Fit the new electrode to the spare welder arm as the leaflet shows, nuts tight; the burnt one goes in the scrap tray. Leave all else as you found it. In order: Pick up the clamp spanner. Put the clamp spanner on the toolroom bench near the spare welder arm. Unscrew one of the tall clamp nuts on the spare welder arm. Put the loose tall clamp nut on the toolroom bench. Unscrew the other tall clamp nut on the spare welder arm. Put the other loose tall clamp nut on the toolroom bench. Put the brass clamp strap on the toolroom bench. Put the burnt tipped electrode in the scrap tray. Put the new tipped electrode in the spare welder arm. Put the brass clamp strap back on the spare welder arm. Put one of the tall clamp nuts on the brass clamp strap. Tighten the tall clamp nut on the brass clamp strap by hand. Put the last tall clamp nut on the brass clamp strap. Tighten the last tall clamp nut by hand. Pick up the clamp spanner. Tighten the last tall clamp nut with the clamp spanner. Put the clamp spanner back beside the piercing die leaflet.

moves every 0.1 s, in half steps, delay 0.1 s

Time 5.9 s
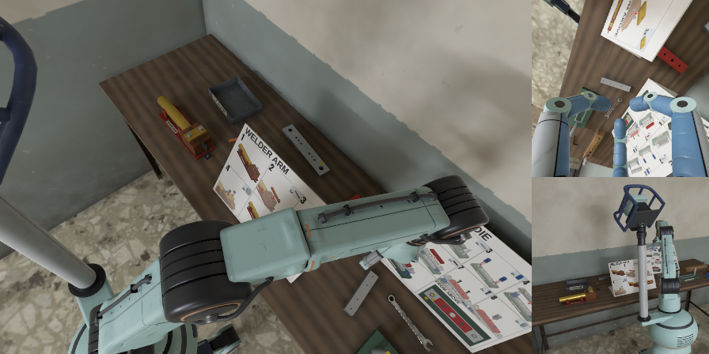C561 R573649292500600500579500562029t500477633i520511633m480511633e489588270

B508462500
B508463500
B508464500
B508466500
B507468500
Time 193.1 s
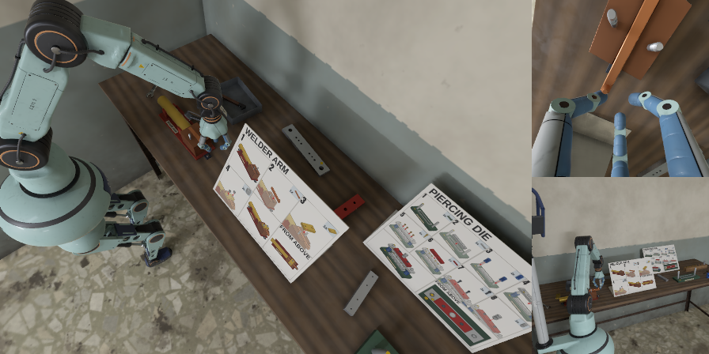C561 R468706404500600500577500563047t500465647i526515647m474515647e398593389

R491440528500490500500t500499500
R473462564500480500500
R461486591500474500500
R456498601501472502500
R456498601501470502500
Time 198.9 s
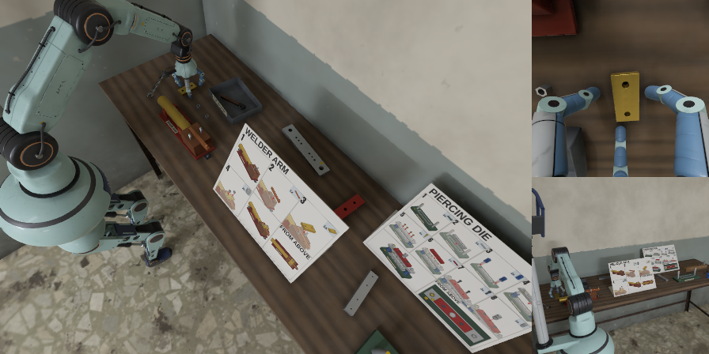C561 R430725491499600500486500599077t500458646i540524645m456526647e390613432

Rt500501500i496498501m506496500
hold
hold
hold
hold
R498484501500494500500
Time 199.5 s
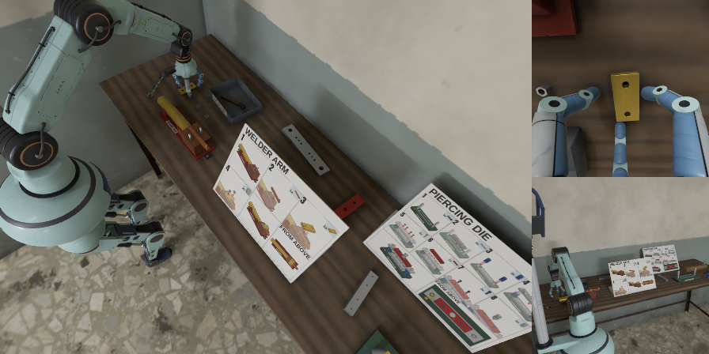C561 R430725491499600500486500599067t500459647i536521646m464521647e390613432

R494468500499484498500
R484470503501460497500
R477482506500440500500
R478490505500438500500
R483492506500448500500
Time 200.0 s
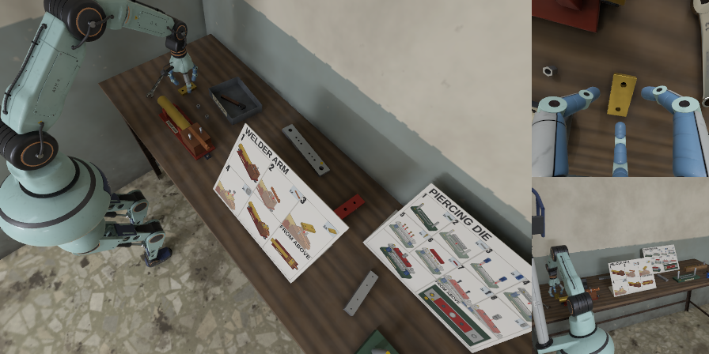C561 R426719492501600500450500586067t500459647i536521646m464521647e386609430

R490496501500472500500
hold
R500500500501498502500
hold
hold
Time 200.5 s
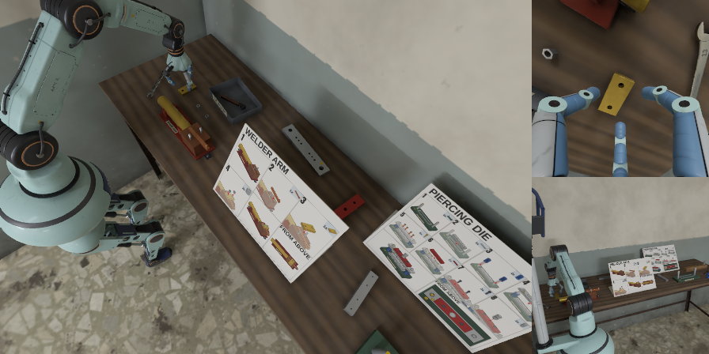C561 R424719492500600500438500579067t500459647i536521646m464521647e386608430

Rt500494500i493496500m507496500
hold
hold
hold
hold
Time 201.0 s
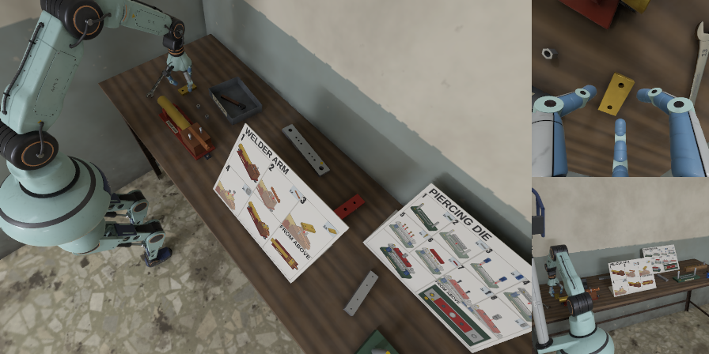C561 R424719492500600500439500579061t500453646i530517646m470517647e386608430

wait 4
R499518504500492500500
R499536509500484500500
R502534506500486500500
R506520498
hold
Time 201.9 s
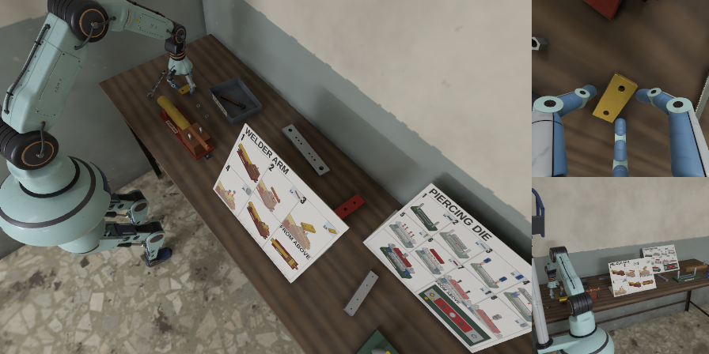C561 R425725493500600500432500573061t500453646i530517646m471517647e387612432

R501502497
hold
hold
Rt500511500
Rt500510503
Rt500510503
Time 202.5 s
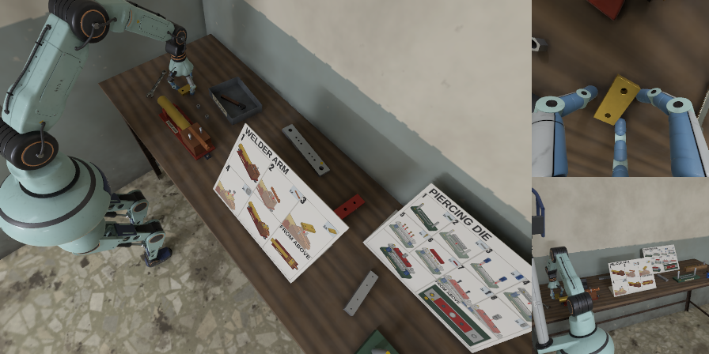C561 R425725493500600500432500573057t500458647i530517646m471517647e388612432

Rt500511501
Rt500514500
Rt500515499
Rt500515499
R498502501500500500500t500517496i500497500m500498499
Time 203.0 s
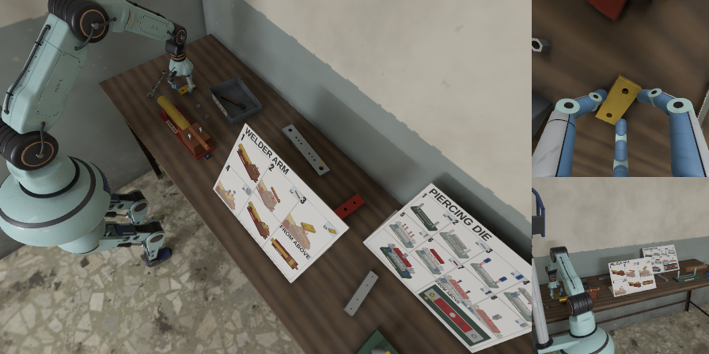C561 R425725492500600500432500574050t500470650i529519647m471519647e387612432

Rt500515496i500495500m500495499
R499504503i500491500m500491499
Ri499488499m501487498
Ri498486498m502486498
R500502500
R500494500
